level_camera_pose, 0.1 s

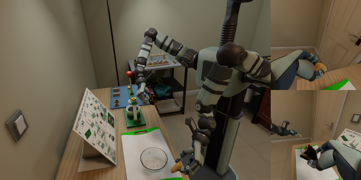R 49 446 734, 54 73 -42, -58 -5 -82, 11, tips 13 23 105, 12 55 106, 6 38 53, -8 36 48. L 132 538 404, -83 55 -9, -19 -12 97, 22, tips 13 -22 104, 20 -56 106, 5 -57 105, -8 -34 53. Base. Camera 1529, -3 45 89, 100 7 0
R512612434554573458442495418011t500500500i500500500m500500500r500500500 L533634351417555491481488597022t500500500i500500500m500500500r500500500 B500500500

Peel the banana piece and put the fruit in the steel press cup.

R515616443551574455439494421000t500509498i501490498m500499500 L534634349416553485482499598019t500498500i500501500r500500501
